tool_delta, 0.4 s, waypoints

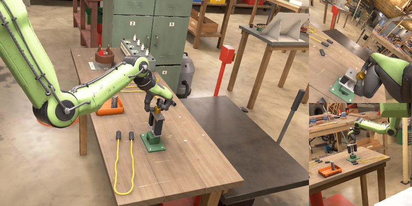R 78 561 903, 1 100 2, 93 -2 36, 12, tips 18 28 107, 17 66 109, 6 45 63, -10 43 56. Base. Camera 705, 6 50 86, 99 -12 0

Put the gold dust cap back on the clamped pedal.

R499497502485493478508t499495500i499506499m500500502r500500501 B500500500
